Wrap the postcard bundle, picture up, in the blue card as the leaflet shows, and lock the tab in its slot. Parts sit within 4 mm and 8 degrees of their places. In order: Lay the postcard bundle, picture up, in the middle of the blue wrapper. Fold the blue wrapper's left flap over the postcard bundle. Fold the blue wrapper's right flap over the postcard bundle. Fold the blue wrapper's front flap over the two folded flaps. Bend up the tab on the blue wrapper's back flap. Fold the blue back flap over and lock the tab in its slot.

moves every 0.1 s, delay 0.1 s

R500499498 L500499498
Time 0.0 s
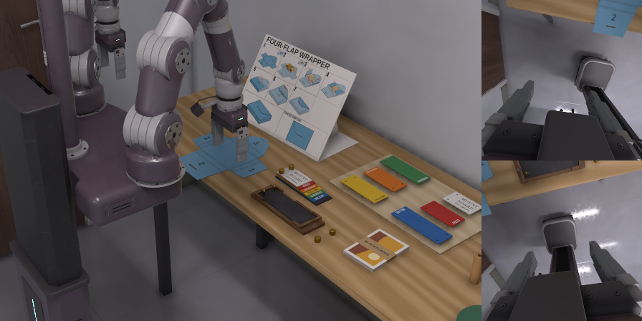C532 R494759678501600500558500419094e476641649 L406750779500600500558500419094e402641732

B503501497
B511502488
B521504475
B532507464
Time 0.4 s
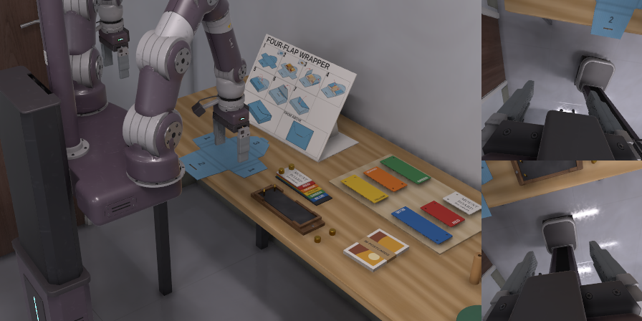C532 R496758677501600501556500417094e478641649 L410750780501600501556500417094e405641734

B542509454
B549509445
B555510438
R501500498 B560510433
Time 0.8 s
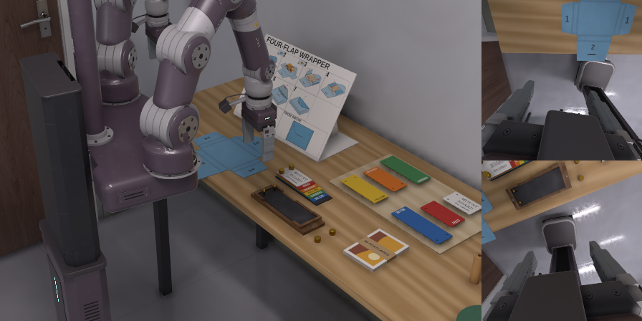C532 R516759679501600500543500410094e491641653 L446751794500600500543500410094e430641747

B562510430
B562510430
B560511432
B557510436
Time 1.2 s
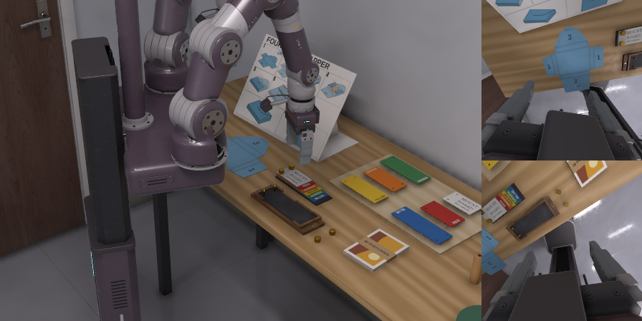C532 R542759675501600500523500403094e512641655 L498751802500600500523500403094e472641759

B551509442
B544508450
B535507460
B526505471
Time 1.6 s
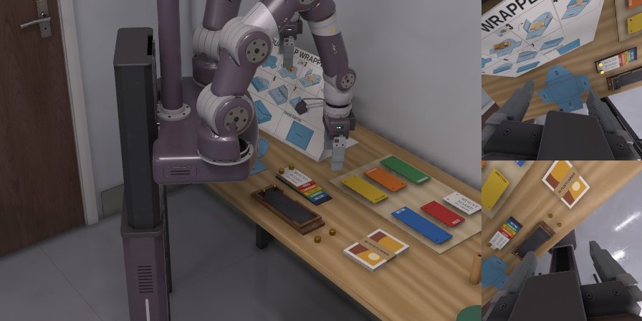C532 R562759668500600500506500400094e529641653 L540751801500600500506500400094e508641763

B515503482
hold
hold
hold
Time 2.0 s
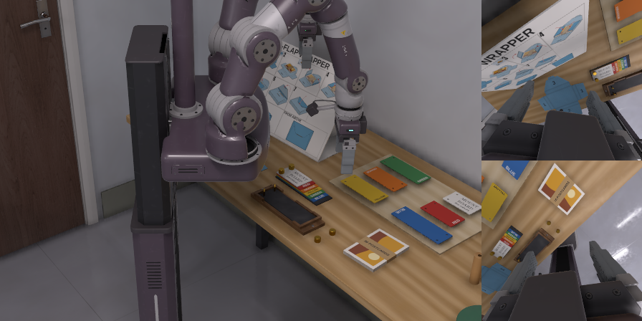C532 R566759666500600500501500400094e535641652 L551751799500600500502500400094e521641763

hold
hold
hold
hold
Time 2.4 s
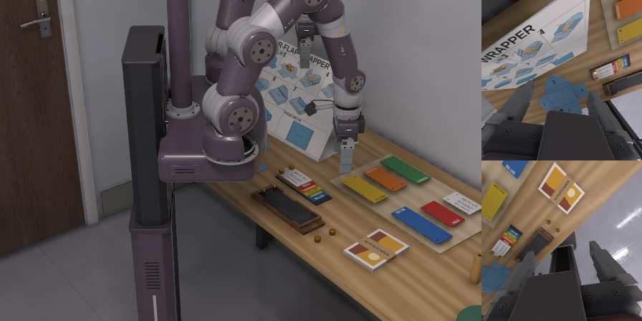C532 R566759666501600500502500400094e535641652 L550751799500600500502500400094e521641763

L498498499
hold
hold
R502509493501504500460 L512507477500504500460
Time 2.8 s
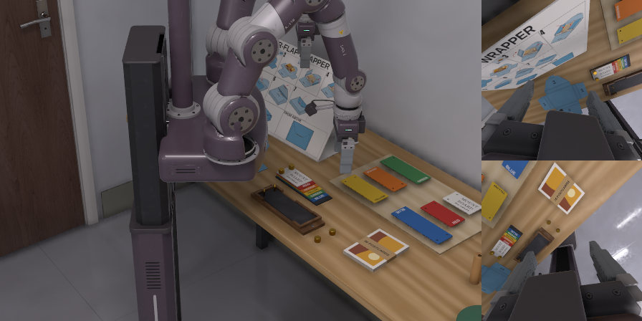C532 R566759666501600500502500400094e535641652 L550750799500600500502500400094e521641763

R504518488501508500460 L524515454499508500460
R506522484501510499460 L528518445499510501460
R505522485501510499460 L528518445499510501460
R504521487501509499460 L528519446498509500460
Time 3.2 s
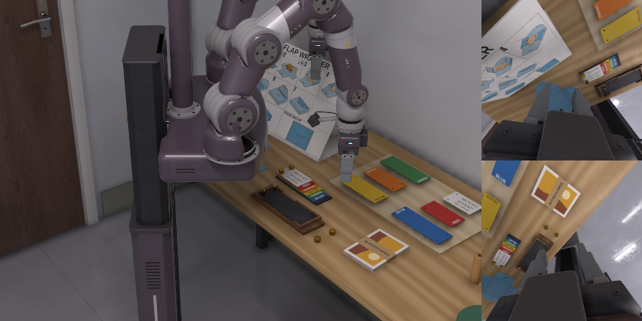C532 R568766662501600501492501400054e540645651 L558756784499600500492500400040e527643757

R504521488501509499460 L526520447498509499500
R503522488501509499479 L526520447498510499500
R504522488501509499500 L527520447498510500500
R504522488501510499500 L527520447498510500500
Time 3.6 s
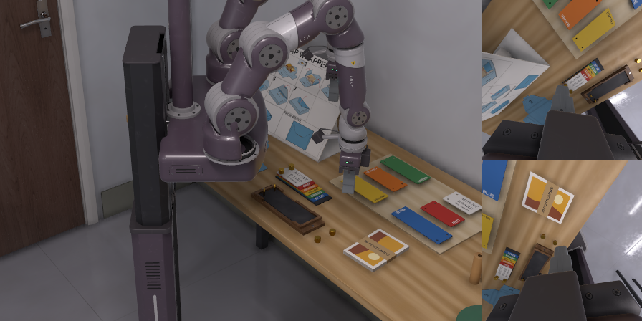C532 R570777656502600503476503403000e548653649 L572766758498600498476498403000e539647748

R504523489501510499500 L527521447498510500500
R503523490501509499500 L527522447498509499500
R503523490501509499500 L527522447498509499500
R502523491501509499500 L526523448498510500500
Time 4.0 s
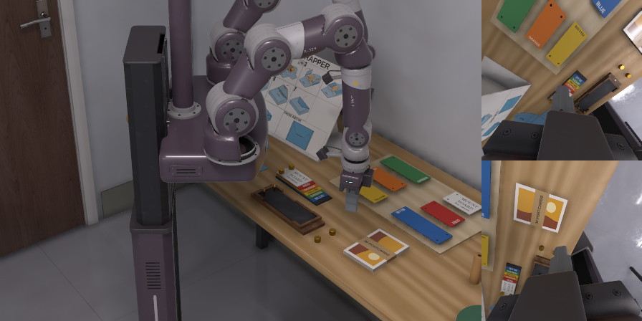C532 R572786652503600504464505407000e554662646 L582775737497600497464496407000e551656735

R503523492501509499500 L526524448498510500500
R503523493501509499500 L526525449498510499500
R503524494501510499500 L525526449498510499500
R503524495501510499500 L525528450498509500500
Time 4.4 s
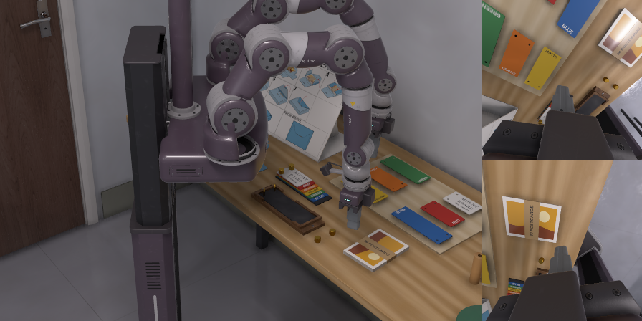C532 R574799648504600505449507414000e555673643 L595787712495600496449494414000e560669721

R502524495501509499500 L525530451498509500500
R502524496501509499500 L524532452498510499500
R502524497501509499500 L522534453498510499500
R502524499501509499500 L520539457498509500500
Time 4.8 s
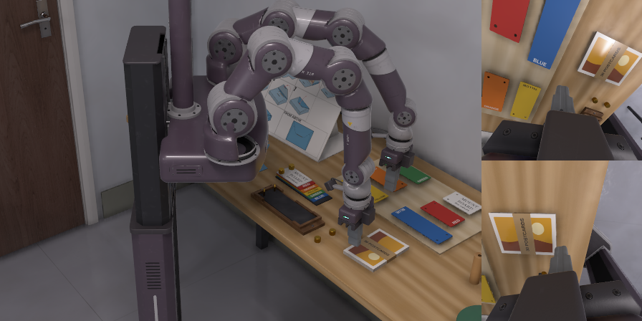C532 R576810646506600506437508423000e554684641 L606801690494600495437492423000e566687708

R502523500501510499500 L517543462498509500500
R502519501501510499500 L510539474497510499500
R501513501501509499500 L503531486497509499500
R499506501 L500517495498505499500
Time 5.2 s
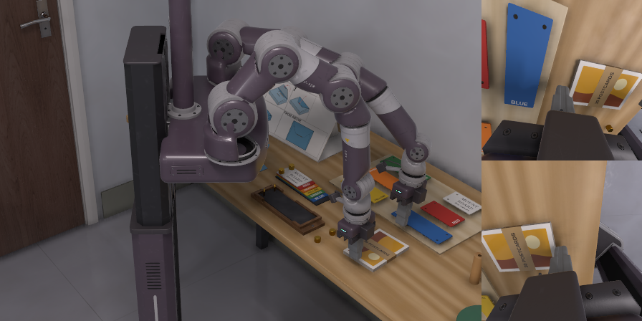C532 R577820645507599507427510433000e554695640 L611818676491599494427490433000e567714700

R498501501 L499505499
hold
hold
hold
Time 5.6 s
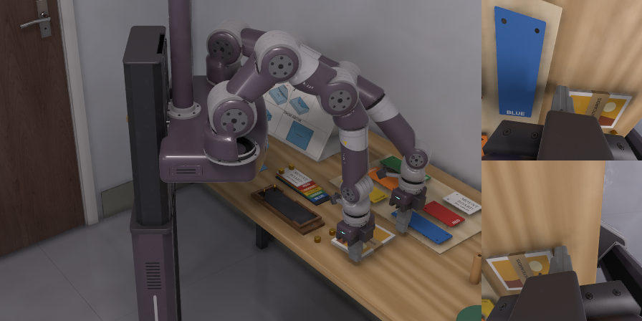C532 R577821646508599507425511435000e553697640 L611821675492599493425489435000e566720700

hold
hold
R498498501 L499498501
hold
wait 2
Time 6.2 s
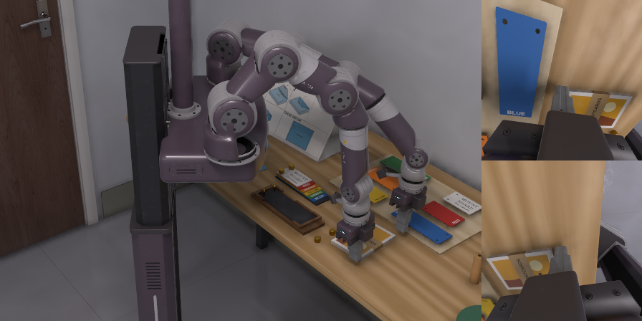C532 R577821646508599507425511435000e553697640 L611821676492599493425489435000e566720700

R492499511 L490500510
R485499521 L481500520
R484499525500499500500 L477500525500499500500
R484500524 L478501523
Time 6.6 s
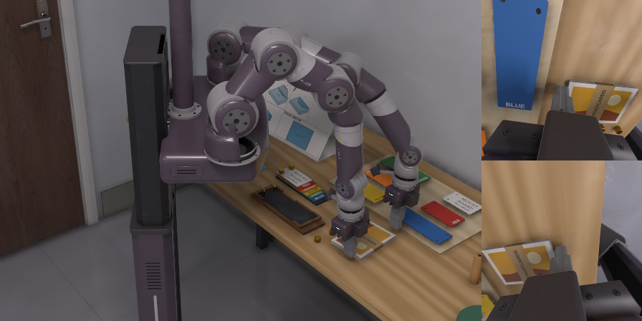C532 R573821652508599507425510434000e551697644 L607821681492599493425489434000e567714701

R490504515 L486505513501499500500
R497509505 L495509504
R500511501 L498511499
R501509501 L499509499
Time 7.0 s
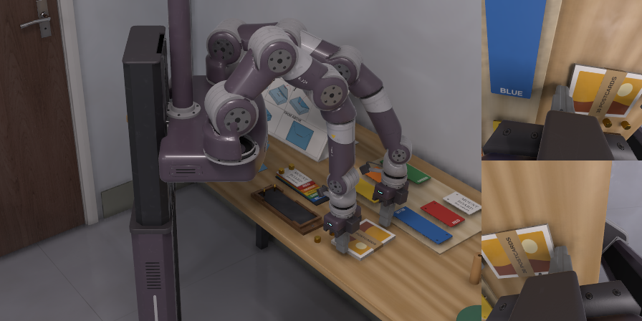C532 R570824657508599507426510434000e548699649 L602824686492599493426490433000e567711704

R501505502 L497505498
R502501503 L495501498
R502499503 L495499498
R502498503 L496499498
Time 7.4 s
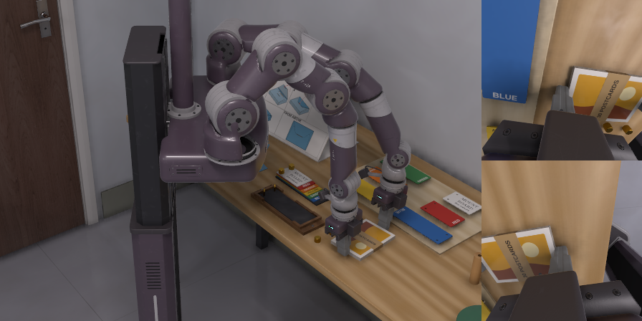C532 R571826658507599507426510434000e549702649 L601827685493600494426490433000e566714703

R502497502 L497498498
R503495502 L497495498
R503489502 L497490499
R503485502 L497486499
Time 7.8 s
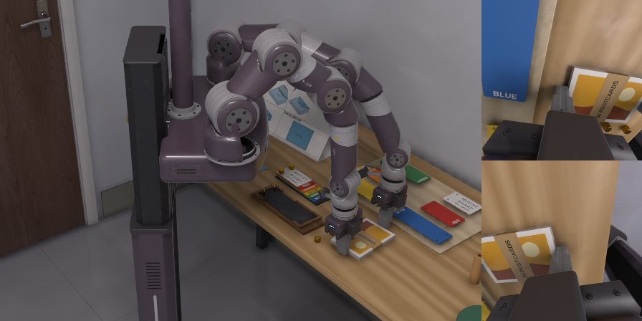C532 R571825658507600507426509434000e550701650 L601825685493600494426491433000e566713702

R502489502 L496489499
hold
hold
R504498501
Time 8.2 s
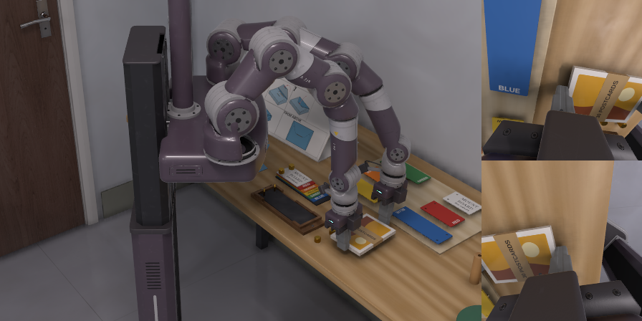C532 R571822658507600507425509434000e550697650 L601822685493600494426491433000e566709702

R504495500501498499500 L496497499499499501500
R506485496501489499500 L489487502499490501500
R509475491501480499500 L481476504499481500500
R510471488501477499500 L476471503499477501500
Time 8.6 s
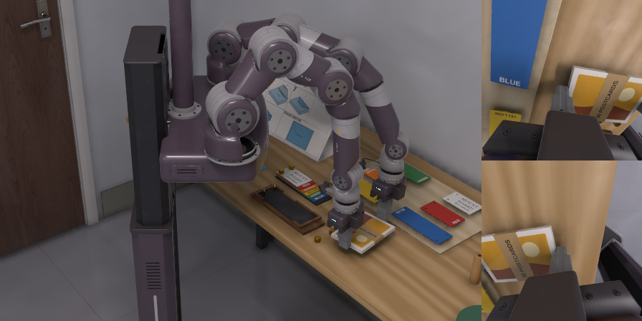C532 R572818656506600507433509426000e550695649 L599818686494600493433491426000e566705703

R510471488501476499500 L473472500500476501500
R508474487501475498500 L470475496500475502500
R505478486501475498500 L466479492499475502500
R506485488501476498500e500490488 L466486491499476502500e491486495
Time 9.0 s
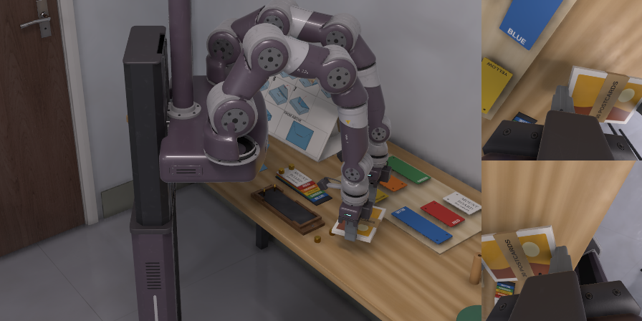C532 R573807649502600509464509407000e552684642 L588807686498600492465492407000e562689702

R507492492501478499500 L470493491499478502500
R506497498501486499500 L482496493498486502500
L494498495
R502498504501499498500
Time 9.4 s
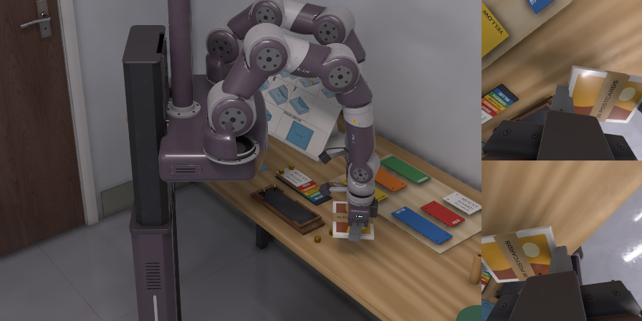C532 R575804645499600509489509401000e553681638 L578805685500600491490491401000e558682700

hold
hold
hold
B497504506
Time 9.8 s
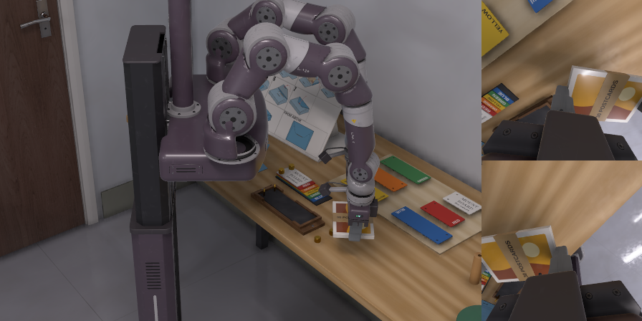C532 R575804645500600509490509401000e552681638 L578805685500600491490491401000e558682700

R502498504 B492512517
B487521529
L498497500498500500500 B482528540
B476535550
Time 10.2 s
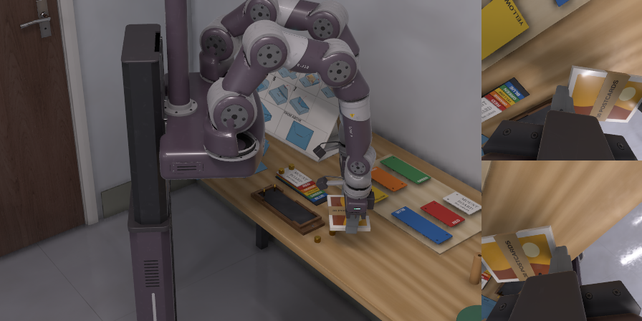C532 R573805656499600509496509401000e551681647 L574805697500600492496492400000e553682708

B471541559
B468545566
L499498495 B466548571
B464550575
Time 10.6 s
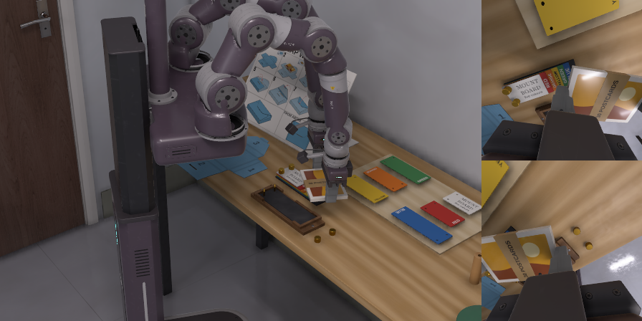C532 R562804693498600509515509402000e543681677 L555805733502600492515491402000e535682738

B463551576
B463551576
B464550573
B466547569
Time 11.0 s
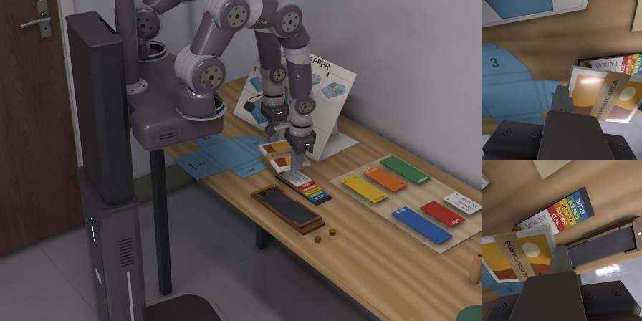C532 R539804733496600508537509408000e525681713 L523805771504600492538491408000e503682770

B470542562
B474537554
B479531545
B484524535
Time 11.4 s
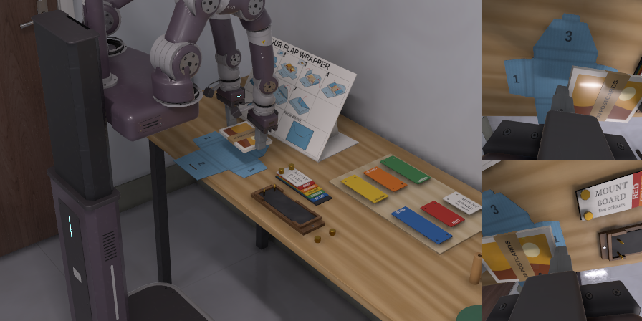C532 R517804758495600507552508415000e504681739 L495805792505600493552491415000e471682791

B490516523
B495507511
hold
hold
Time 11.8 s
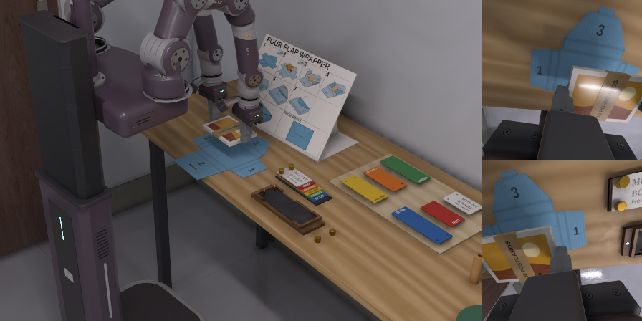C532 R506804768495600506558508419000e494681749 L481805801506600493559491420000e457682798

hold
hold
hold
hold
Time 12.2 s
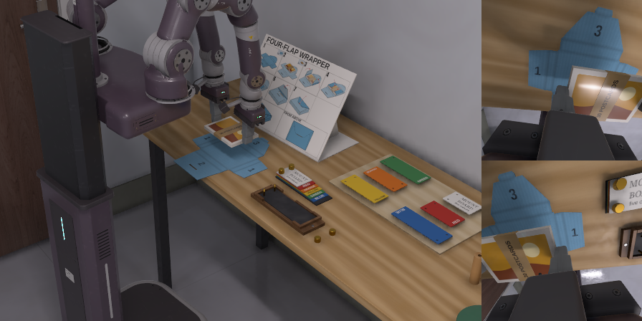C532 R507804768494600507558509419000e494681748 L483805800505600493559491419000e457682797

hold
hold
R498508507 L502508501
R496517511 L499517505
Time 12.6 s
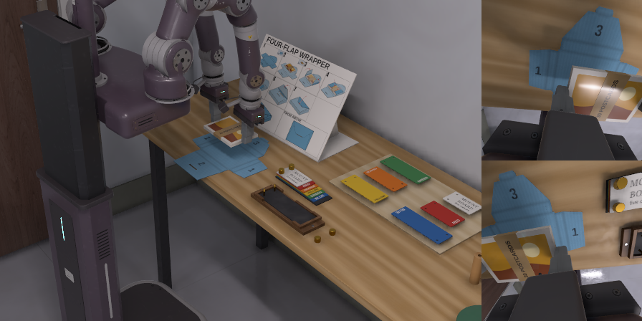C532 R507805768494600507558509419000e494681748 L482806800505600493559491419000e457682798

R496521510 L499521505
R497522507 L501522503
R498523505 L501523500
R498522503502501500500 L501522498499501499500
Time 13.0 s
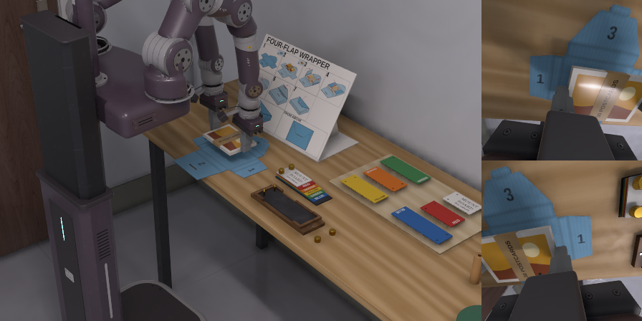C532 R506815771494600507558509419000e495690751 L481816803505600493559491419000e458691800

R498517502 L502518498
R498512502 L502513498
R498509503 L502509498
R499507503 L502507498
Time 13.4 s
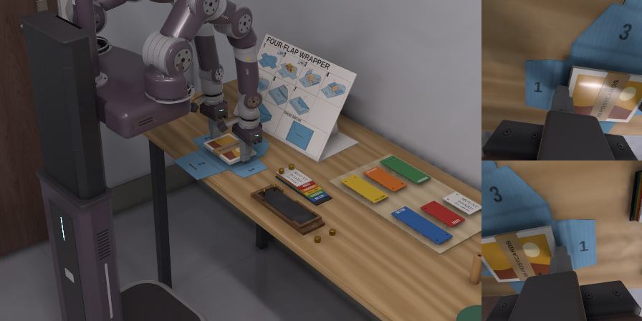C532 R506823771494600508558510419000e495698751 L481824803505600493558491419000e459699801

R499504503 L503504498
R499502503 L502502498
R500500501 L501500500
R501499499 L500499501
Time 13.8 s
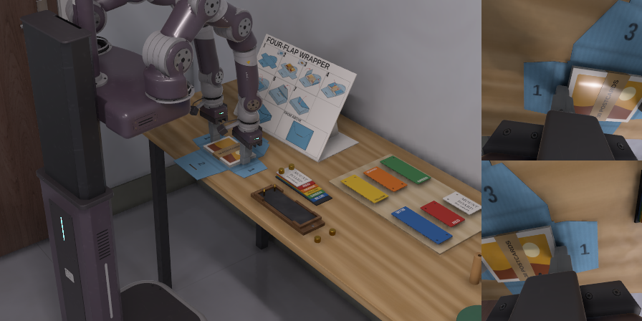C532 R506825771494600508558510419000e495701752 L481826803505600493558491419000e459702801

R502498498 L498498502
R502497497 L498497503
R501498498 L498498502
hold
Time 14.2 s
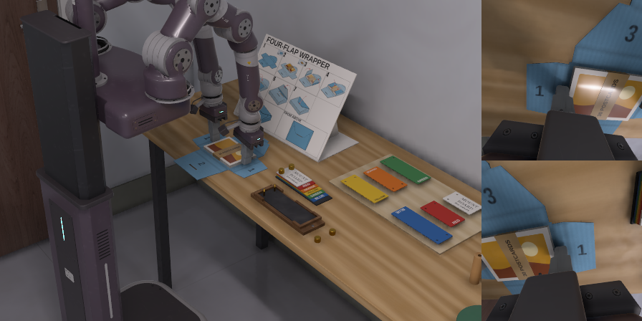C532 R507824770494599509558511419000e495701750 L481825804506599492558490419000e458702802

hold
hold
R502491496 L498492502
R506484492499500500500 L496484506
R513481487498500499500 L492481515501500501500
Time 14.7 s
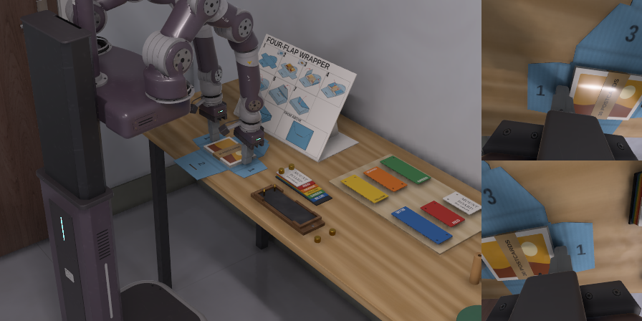C532 R507823769494599509558511419000e495700749 L481824805506599492558490419000e457701802

R519483483497499498500 L487483524503499503500
R523494481496499498500 L486492530504499503500
R525506482496500497500 L487504532504500503500
R519515487496500497500 L490514525504500503500
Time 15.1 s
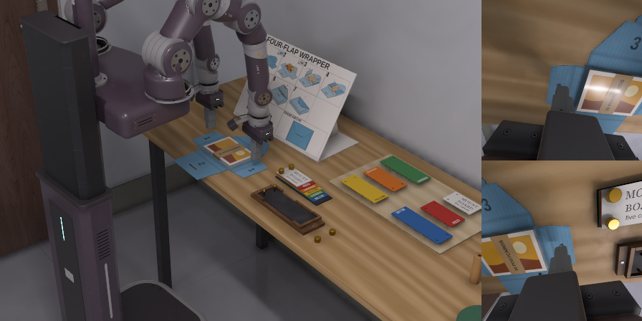C532 R515817762496600505559506419000e502693747 L477818815504600495559494419000e456694809

R511519492496500497500 L493519516504499503500
R504516495 L495516508
R500510497 L498510502
R499508499 L498508499
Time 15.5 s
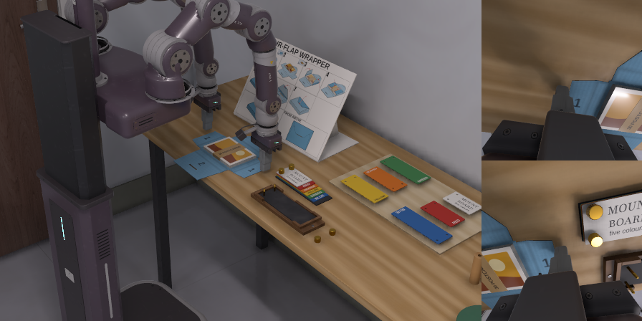C532 R521824758499600500559501419000e508700748 L474824823500600499559500419000e456700813

R499507500 L499507499
R499504500 L499505500
hold
hold
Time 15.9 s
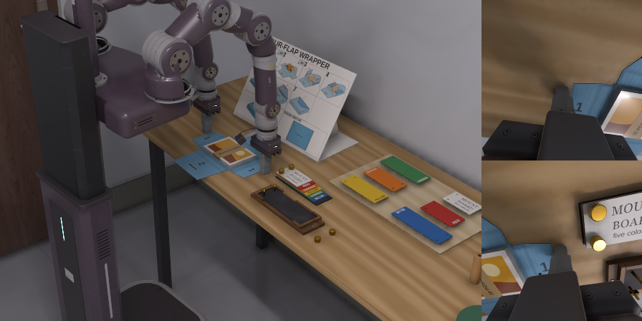C532 R521827758500600500558500419000e508702748 L474827823500600500559500420000e456703813

R498501500 L500501498
R496500500 L501500496
R494500502 L502500494
R494500504 L502500493
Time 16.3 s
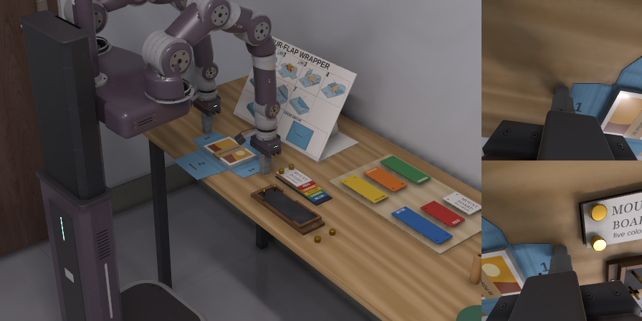C532 R521827758500600500558500419000e508702748 L474827822500600500559500420000e457703813

R495499504 L501500495
L501499497
R497495503 L501495497
R497490503 L501490497
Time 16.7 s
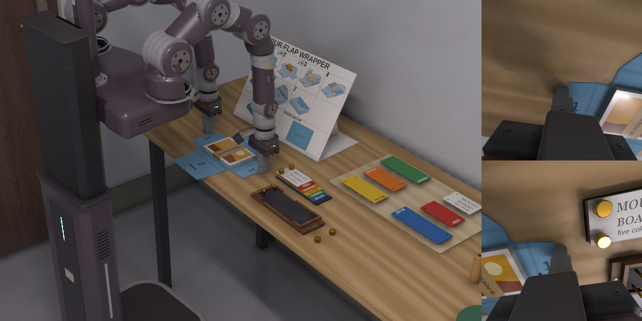C532 R520827759500600499558500419000e507702749 L475827821499600501559501420000e457703811

R497485504 L502486496
R496484505 L503484495
R495485506 L504484493
R494486507 L505486492
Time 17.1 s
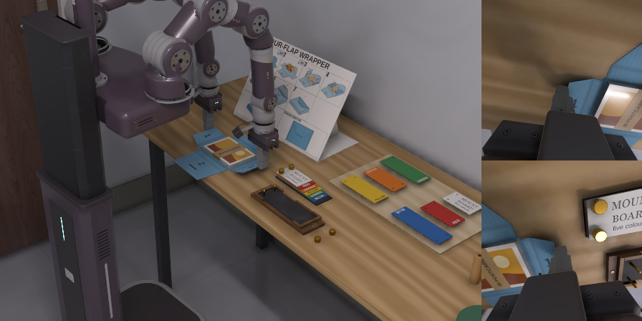C532 R519822760500600499558499419000e506697750 L475822820499600501559501420000e457698811

R493487508 L506488492
R494488507 L505490493
R502488500 L500493499
R509487495500500500540 L493497506
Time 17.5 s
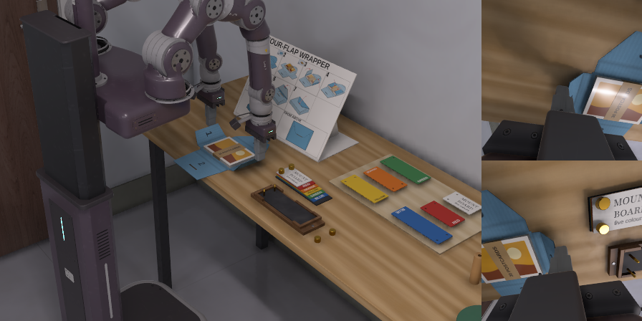C532 R517816763500600500559500419000e503692751 L478817817500600500559501420000e458693808

R506489505501500501540 L489502509
R499493518502500501540 L487506508
R496503523502500501540 L488510504
R495512520502500502529 L491513501
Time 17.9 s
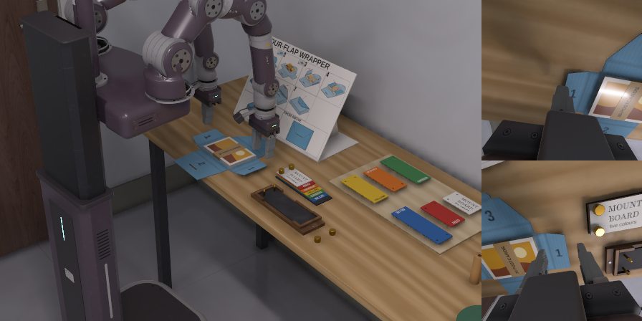C532 R520812765499600501558502419055e504688751 L474818820500600500559500419000e456693811

R497520513503500502500 L495513499
R499523506503500502500 L498510499
R499515501 L499505499
hold
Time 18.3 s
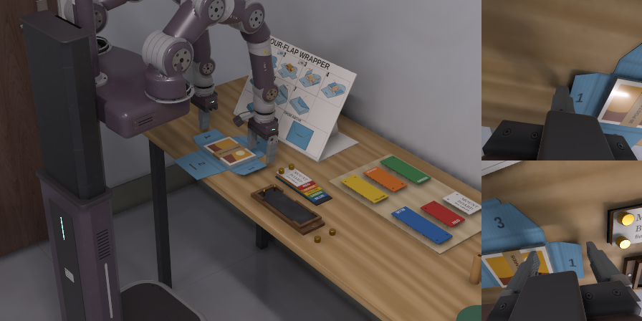C532 R519820772496600504558506419084e503697754 L471823821500600500559500419000e456698812

hold
hold
R499504501501500499500 L500506498
R500509502 L501511496
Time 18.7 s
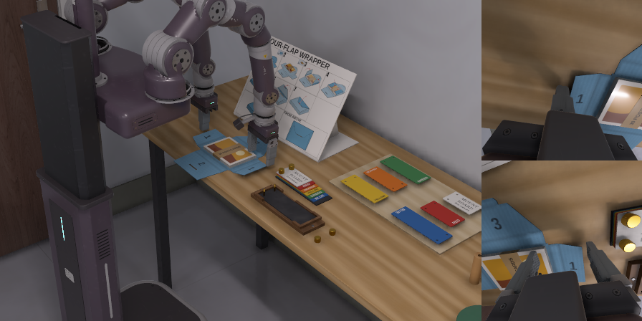C532 R518821772496600505558507419084e503698753 L471824821500600500559500419000e456699812

R500510501 L502506495
R500507500 L503497495
R499504499 L502489495499501498500
L503484494497501497500
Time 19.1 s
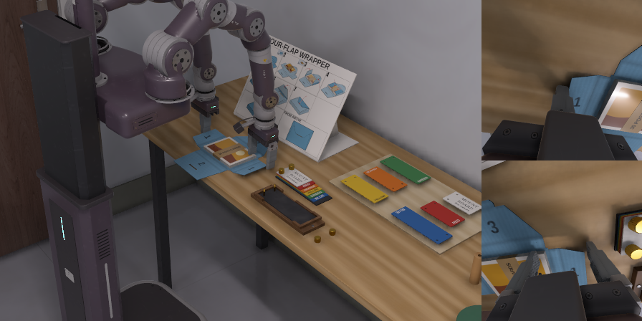C532 R519824773496600506559507419084e503702753 L473826819500600500559500420000e457701811

L507479490493500496500
L512477484490500493500
L516480479488500491500
L517486477487500490500
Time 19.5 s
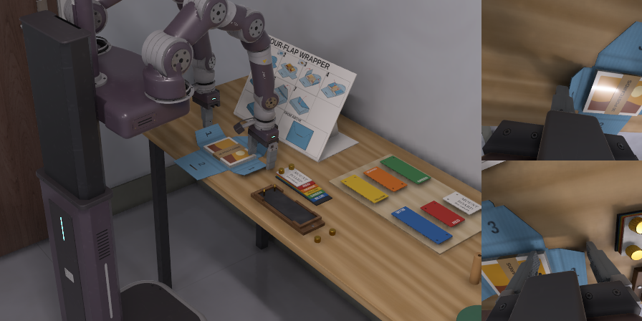C532 R519825773495600507559508419084e504702753 L476818814507599491558489420000e453694810

L517494477486500490500
L517500477485500489500
L515505480485500489500
L512509485487500490500
